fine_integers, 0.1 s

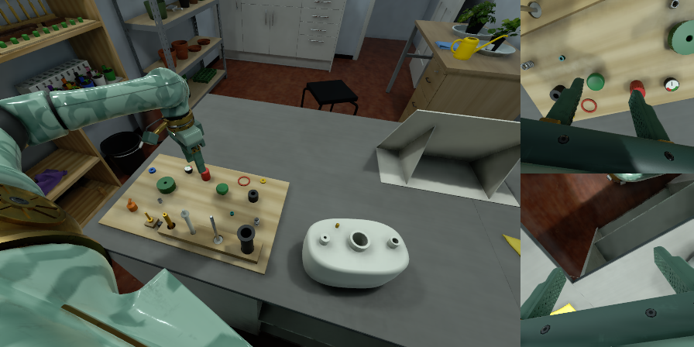R 305 -290 189, 0 0 -100, 0 100 0, 110. L 401 449 160, -1 -12 -99, 24 96 -12, 57. Base. Head 35 47. Camera 141 46 598, 56 39 -74, 57 -82 0
30528,-28959,18877,2,-31402,12,11000,40082,44924,15978,-3747,-31132,1874,5731,0,0,0,6096,8263

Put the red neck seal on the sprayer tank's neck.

30514,-28952,18874,8,-31407,6,11000,42857,41684,15337,-5098,-30918,1486,5731,-5,5,1,6101,8254
